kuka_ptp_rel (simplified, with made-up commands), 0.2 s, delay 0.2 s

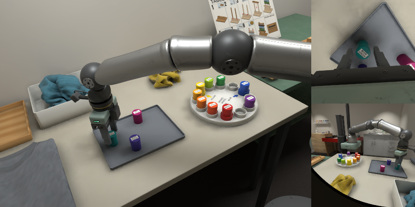R joints 34 72 -17 38 16 72 -4, 602 -456 809, -1 0 -100, -65 -76 1, 50. Torso joints 483. Base. Camera 715 156 1361, -34 -73 -60, -87 48 -9

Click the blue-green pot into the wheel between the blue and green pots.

; hold
